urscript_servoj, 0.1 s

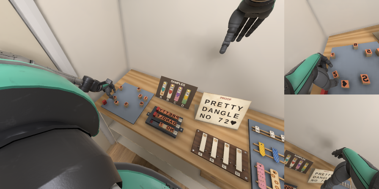R joints 110 11 -85 77 -109 86 -115, 552 52 1225, 0 0 -100, 100 0 0, 96, tips 15 -12 123, 21 106 124, 4 106 125, -13 107 122, -28 104 102. L joints 19 105 -67 112 4 -18 127, 345 500 864, 14 -21 -97, -83 -56 0, 25, tips 16 -19 124, 15 -75 125, 6 -44 74, -10 -40 66, -21 -40 60. Torso joints 335. Base. Head 37 46. Camera 83 49 1390, 52 42 -74, 60 -80 -3
servoj([1.9205, 0.1955, -1.4918, 1.3397, -1.8964, 1.5044, -2.0008]) # right
rq_move(0) # right
set_thumb([0.015, -0.012, 0.123]) # right
set_index([0.021, 0.106, 0.124]) # right
set_middle([0.004, 0.106, 0.125]) # right
set_ring([-0.013, 0.107, 0.122]) # right
set_little([-0.028, 0.104, 0.102]) # right
servoj([0.3353, 1.8306, -1.1769, 1.9513, 0.0754, -0.3100, 2.2151]) # left
rq_move(189) # left
set_thumb([0.016, -0.019, 0.124]) # left
set_index([0.015, -0.075, 0.125]) # left
set_middle([0.006, -0.044, 0.074]) # left
set_ring([-0.010, -0.040, 0.066]) # left
set_little([-0.021, -0.040, 0.060]) # left
set_torso([0.335])
set_base([0.000, 0.000, 0.0000])
set_head([0.6489, 0.8006])

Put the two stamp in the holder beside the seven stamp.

servoj([0.3377, 1.8154, -1.1818, 1.9413, 0.0671, -0.3136, 2.2165]) # left
rq_move(202) # left
set_thumb([0.016, -0.024, 0.124]) # left
set_index([0.015, -0.071, 0.125]) # left
set_little([-0.021, -0.040, 0.059]) # left
set_base([0.000, 0.000, -0.0003])
